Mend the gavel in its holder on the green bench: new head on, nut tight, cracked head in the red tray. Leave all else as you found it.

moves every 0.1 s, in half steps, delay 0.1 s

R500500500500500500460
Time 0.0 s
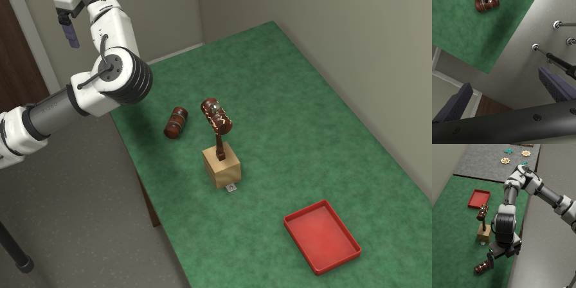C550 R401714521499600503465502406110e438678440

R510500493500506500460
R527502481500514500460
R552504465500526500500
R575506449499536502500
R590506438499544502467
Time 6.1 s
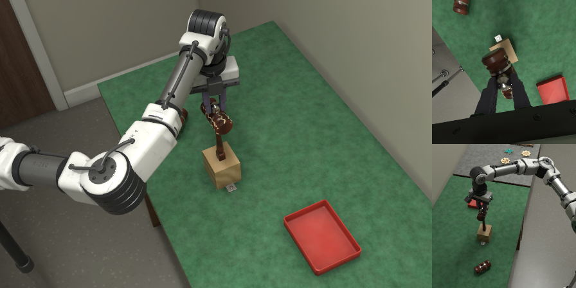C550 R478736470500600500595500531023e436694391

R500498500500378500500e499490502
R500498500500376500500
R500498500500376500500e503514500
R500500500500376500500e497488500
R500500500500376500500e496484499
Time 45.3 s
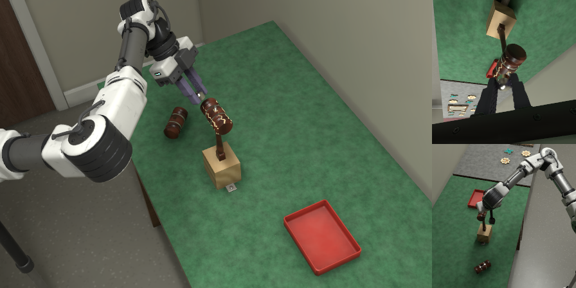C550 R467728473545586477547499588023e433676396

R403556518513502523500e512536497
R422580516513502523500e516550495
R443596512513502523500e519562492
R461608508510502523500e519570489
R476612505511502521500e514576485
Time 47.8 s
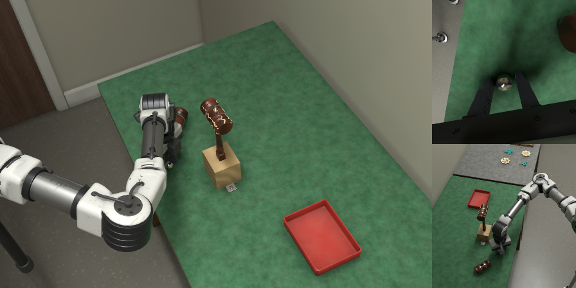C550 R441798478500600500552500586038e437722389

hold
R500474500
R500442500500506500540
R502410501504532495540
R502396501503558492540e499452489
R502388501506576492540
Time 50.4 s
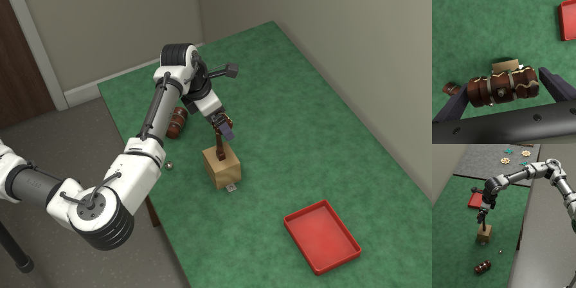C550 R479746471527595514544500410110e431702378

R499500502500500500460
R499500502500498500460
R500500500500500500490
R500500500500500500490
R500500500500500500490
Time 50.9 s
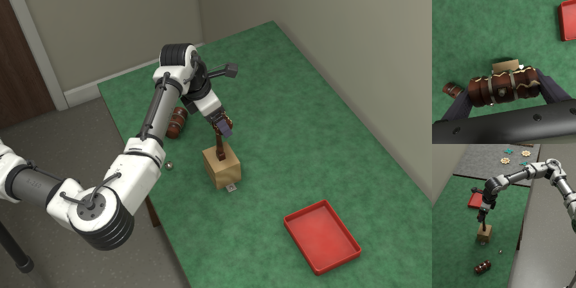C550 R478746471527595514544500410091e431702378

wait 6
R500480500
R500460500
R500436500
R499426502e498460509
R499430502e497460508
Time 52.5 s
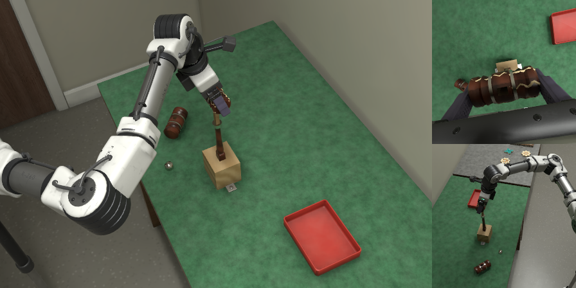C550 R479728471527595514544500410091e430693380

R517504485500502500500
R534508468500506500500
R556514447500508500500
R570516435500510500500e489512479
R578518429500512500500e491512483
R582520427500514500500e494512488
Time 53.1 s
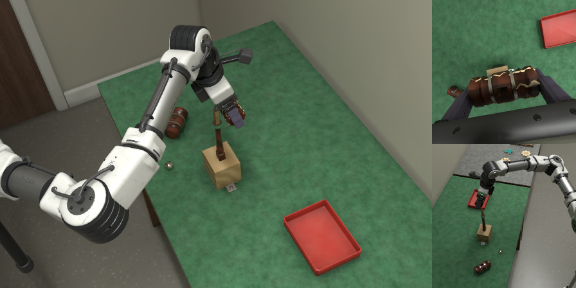C550 R488730462528595512540500408091e429695377

R582520427498512499500e496518489
R582520427498512499500e498516493
R582520427500512497500e501514498
R582522427501514498500e503514502
R579526427500514500500e507514508
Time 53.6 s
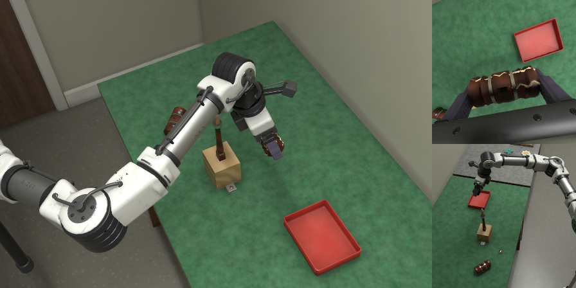C550 R509736443529595509530500404091e429699376

R579532430498514499500e512512517
R577540433500514497500e515516519
R574550433500514497500
R565562442500516497500
R554578453500516497500
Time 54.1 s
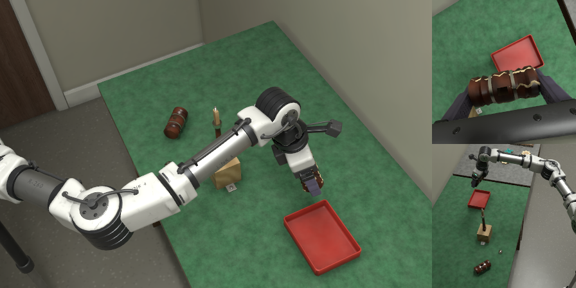C550 R529745425530595506518500402091e432704380

R535594471500514497500e511546511
R518604486500512497500e505544504
R505608496500512500500
R500604500500510500500
R499584502501506498500
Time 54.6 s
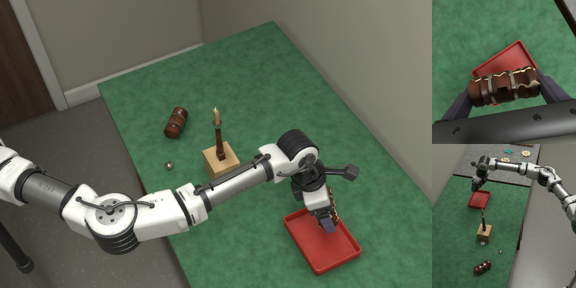C550 R536769418531595501506500400091e434715383

R499564502
R500534500500502500500
hold
hold
hold
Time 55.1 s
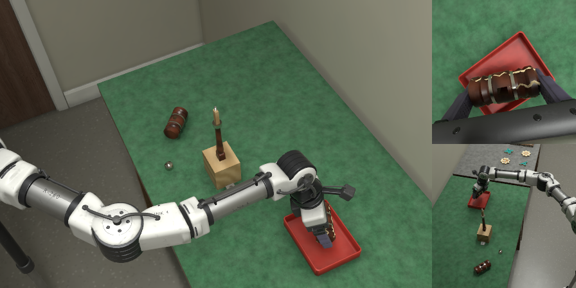C550 R536783418531595501503500400091e434723383

hold
R500524500
R502546501e501516508
R502558501
R502550501
R500542500
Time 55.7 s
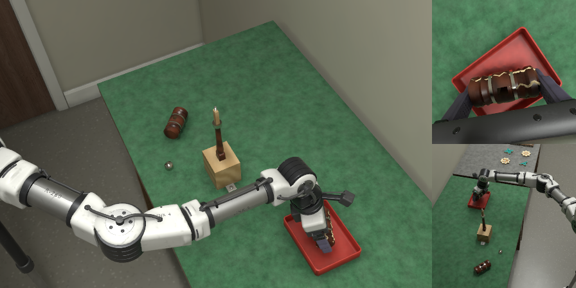C550 R537790419531595501503500400091e434725385

R500532500
R500518500
hold
hold
R500504500500500500513
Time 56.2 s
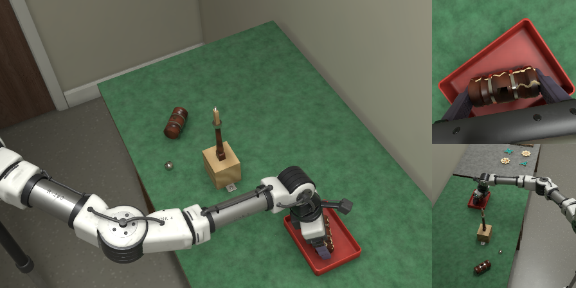C550 R537797419532595500503499400091e434729386

hold
hold
hold
hold
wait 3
R499478502
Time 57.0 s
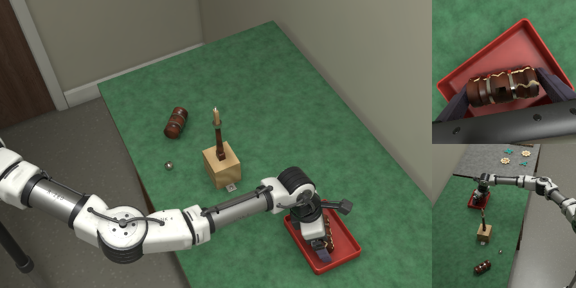C550 R537797419532595500503500400104e434729386

R499454502500500500500
R500434500e503462490
R497434500500498500472
R477444507499494502500
R453458519499488502500
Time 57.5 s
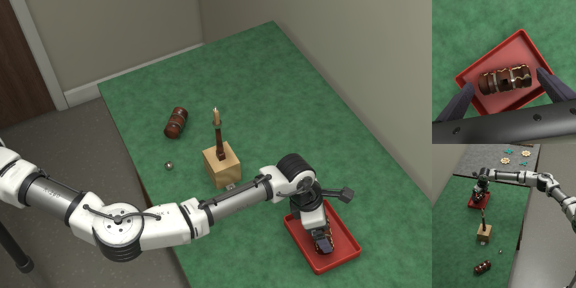C550 R536785419532595501504499400104e434723384

R422472529499480504500
R402480538499476504500e461494442
R390488541498472506500e457492441
R386490543498472506500e461494449
R386490543498472506500e463496456
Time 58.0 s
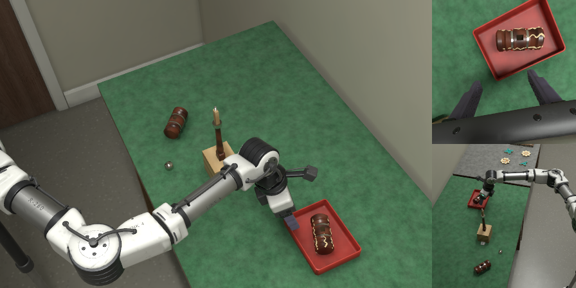C550 R514779427529596505522498403076e426720371

R387490545499470504500e463494459
R387490545499470504500e464494462
R386492546501470506500e467496467
R388488550501470506500
R390490554499470504500
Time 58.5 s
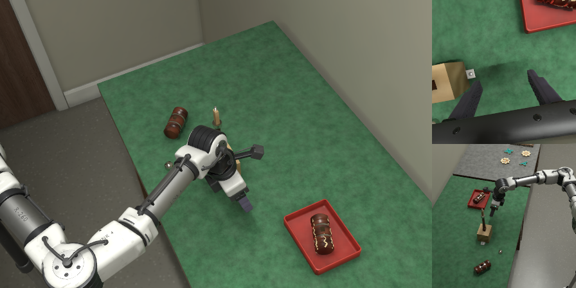C550 R486775439524596511546499411076e416719361

R395492561500468503500
R401494570500468503500e505500504
R406496579500466503500e517496513
R414498588502466501500e531500529
R426500597502466501500e544502541
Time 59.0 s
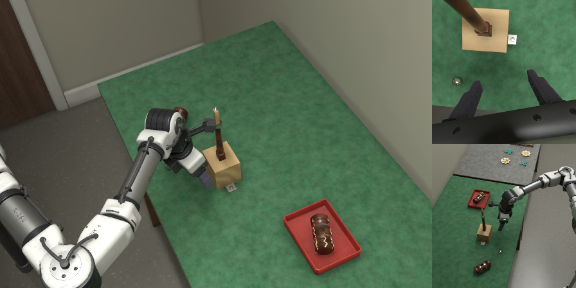C550 R461773456519597517568499427076e416719360

R436504602503466502500e553506556
R449506609503466500500e561506572
R459508615504468498500e562510583
R471510619504470498500e562512593
R481512619503470500500e557514600
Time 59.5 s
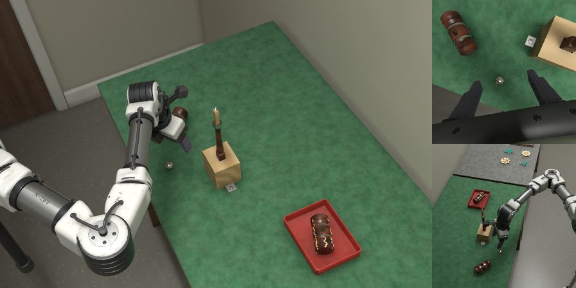C550 R447774482514596524586500449076e429720376

R489518615504472498500e549512601
R491526609504474498500
R497534583504482498500
R500536556503490500500
R503526525
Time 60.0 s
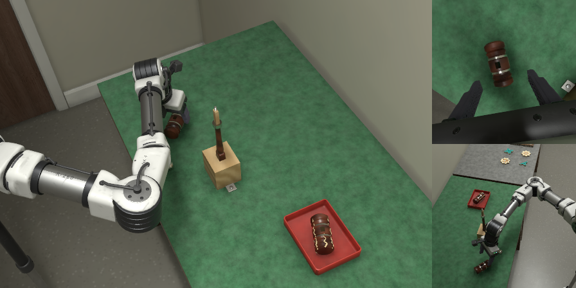C550 R444781508509596528595500469076e441724399

hold
R501502498501500498500
hold
hold
R497518508
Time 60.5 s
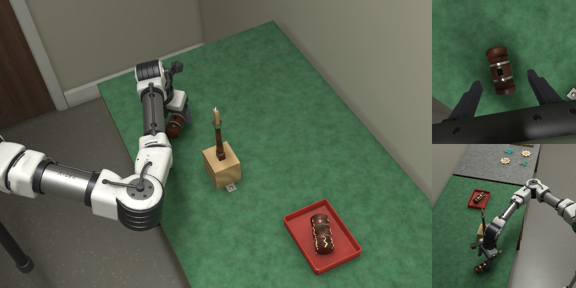C550 R444783510509595529595500469076e441726402

R496536515500498500487
R498550519e501520521
R502552517
R502546514
R501536511
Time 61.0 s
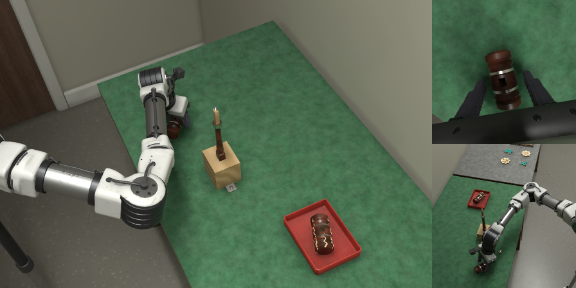C550 R444793513509595529595500470063e441730405

R502518507
R502508501
hold
R500500500500500500460
R500500500500500500460
R500500500500500500460
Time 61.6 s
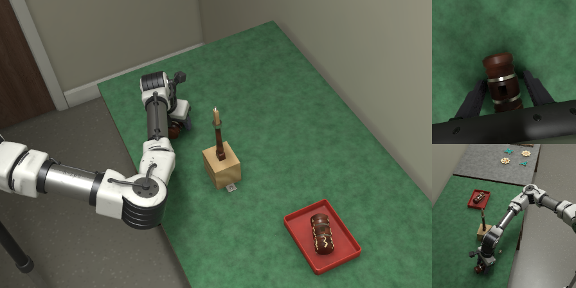C550 R444797515509595529595500470063e441733407

hold
R500500500500500500460
R500500500500500500460
R500500500500500500490
R500500500500500500490
R500500500500500500490
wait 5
R500472500
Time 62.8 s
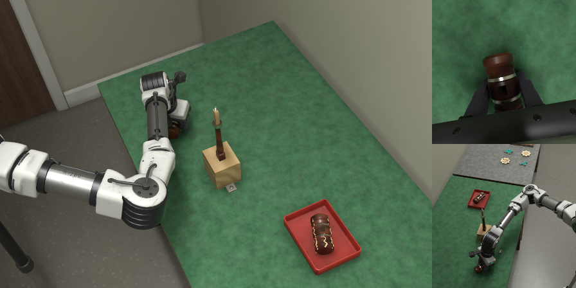C550 R444797515509595529595500470044e441733407

R500444500500498500500
R501412498500490500500e510448497
R502396497497482500500
R509388489497474500500
R515390481499472502500
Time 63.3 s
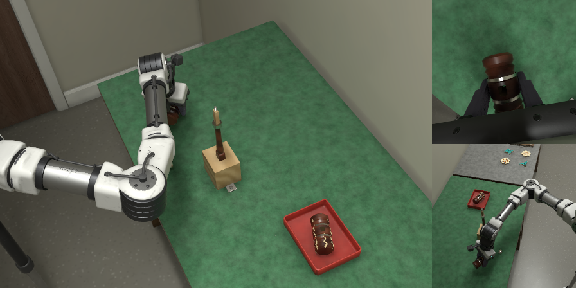C550 R445779514507595529598499478044e443724406

R528394471499470502500e497450475
R535398464499470502500e495450471
R544406456500470500500e493456470
R549414449500470500500
R556418444500470500500
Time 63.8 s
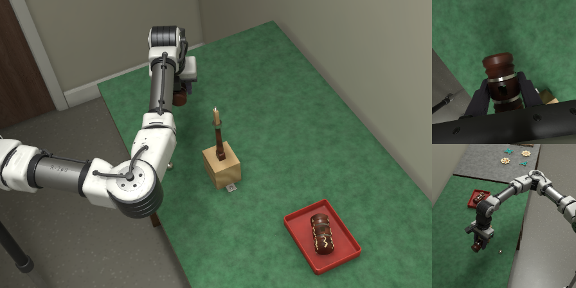C550 R453753505499596529600500504044e442712400

R558424441500472500500
R562430436500472500500e490474474
R563434435502472501500e490474477
R566438434502474501500e491474483
R564444436502476501500
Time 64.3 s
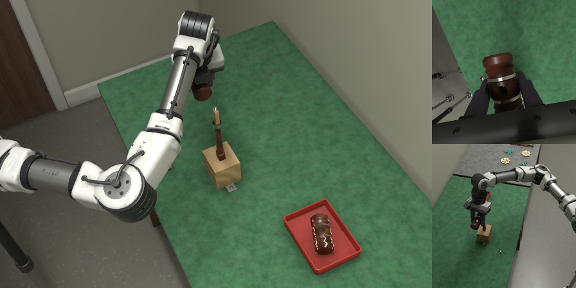C550 R469735489491595529596500529044e439706393

R554460446500480500500
R541476461501484498500
R521492479501490498500
R509496492
hold
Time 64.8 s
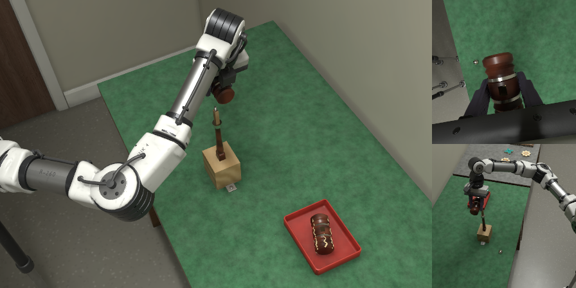C550 R479728479487595528591500542044e438703392

hold
hold
R491504475
R484510455
R485518453e480514454
R491526475
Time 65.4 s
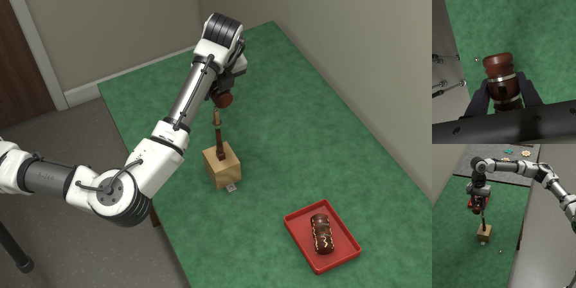C550 R478729475488595528591499542044e437705388

R498528493499500502500
R500528500
R500522500
R498522499
R500514500
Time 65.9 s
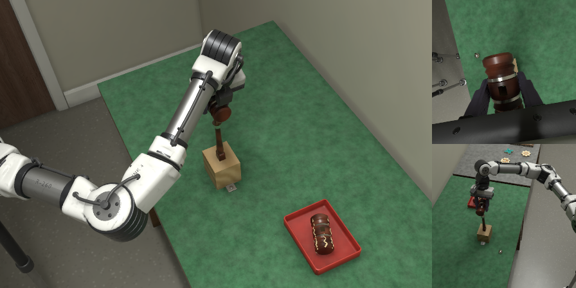C550 R477735472487595528591500542044e435708385

hold
hold
hold
R500514500
R501528498
R501536498e496512492
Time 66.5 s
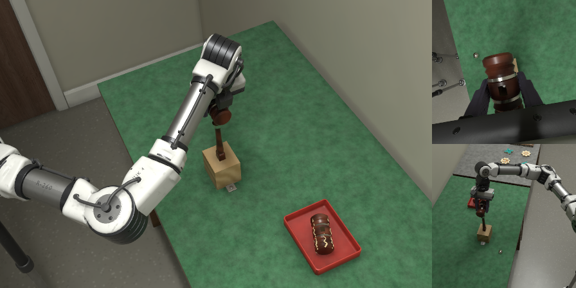C550 R477738472487595528591500542044e435710384

R500532500
R498526499
R500522500
R500514500
hold
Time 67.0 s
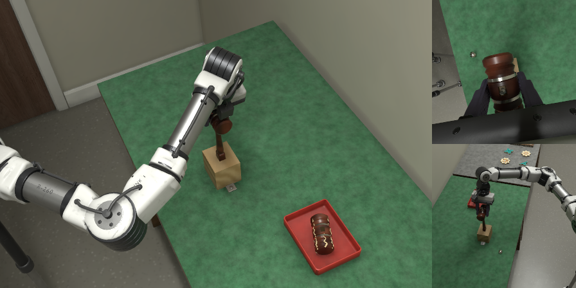C550 R477746472487595528591500542044e434714383

hold
hold
R500506500500500500518
hold
hold
hold
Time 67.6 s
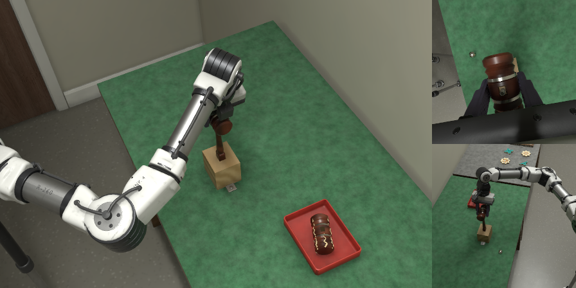C550 R477746471488595528591499542044e434714383

hold
hold
hold
hold
R502478494
R504456488
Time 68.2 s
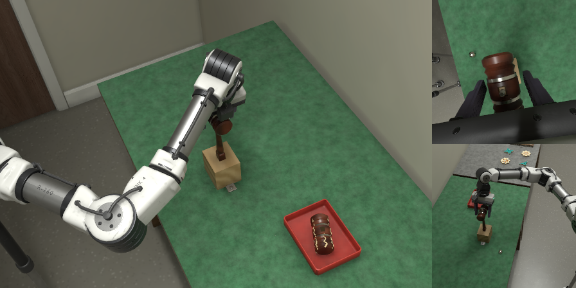C550 R477746472488595528591500542062e434714383

R508438483
R508438483
R499440489498496499500e500462503
R480446497495492496500e499462502
R443462512495486494500e493470492
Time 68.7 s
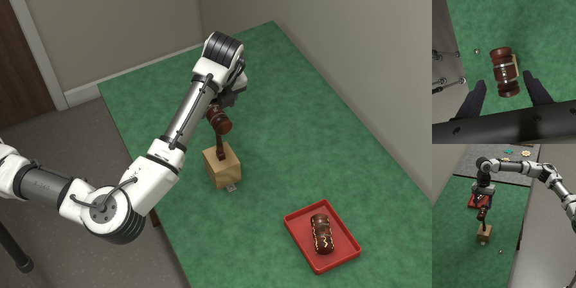C550 R478732468488595527590499543062e434707383

R412482526493482492500
R393498534492480491500
R392508535492480491488e498490499
R397528532490478490500
R408552528489476491500
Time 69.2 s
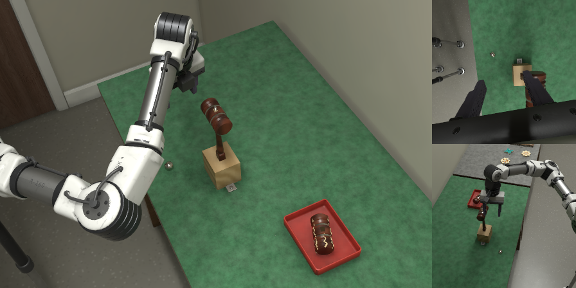C550 R455729475492598519582495557062e433703382

R427580522489474491500
R451598515488474493500e510532513
R472610506489476494500e507538508
R487614500489478494500e505540506
R497616498491480495500
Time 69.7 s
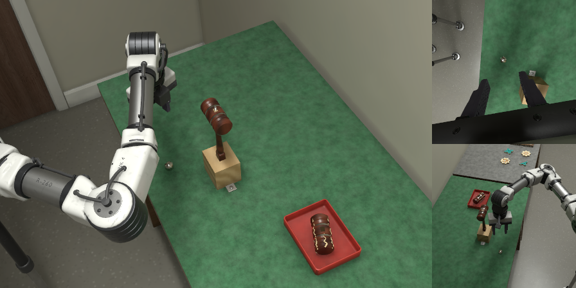C550 R441751479496600508568497573050e435708385

R501616498491480495500
R501616498492482494500e503542510
R501612498494486495500
R502592497495490496500
R502568497
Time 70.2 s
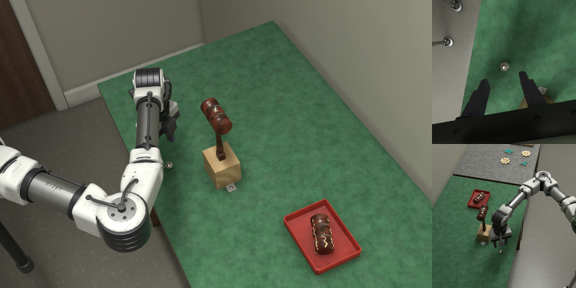C550 R440780479499600501556500583050e436720387

R501536498498498499500
R500514500
hold
hold
hold
R500516500500500500486
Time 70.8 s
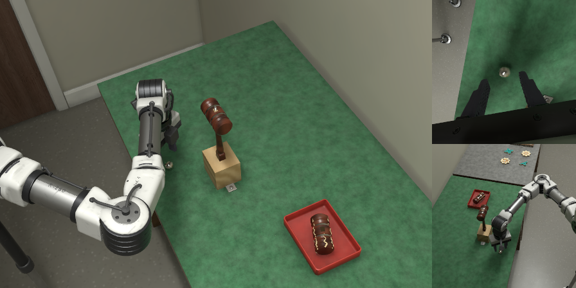C550 R440787478500600500554500584050e436724388

R500532500
R500542500
R500540500
R500536500
R500530500e497510500
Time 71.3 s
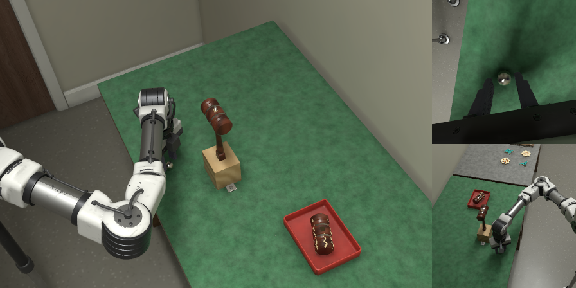C550 R440795479500600500554500584036e435728388

R501518498e498502499
hold
hold
R500500500500500500464
hold
hold
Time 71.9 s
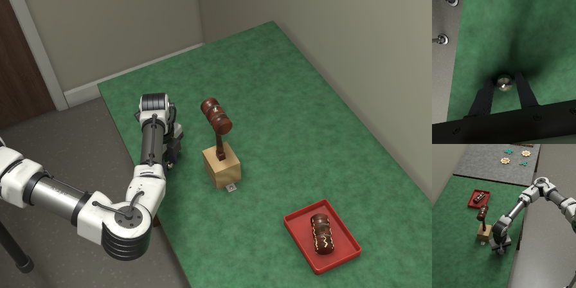C550 R440798478500600500554500584036e435729388

hold
hold
hold
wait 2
R500474500
R500446500500496500500
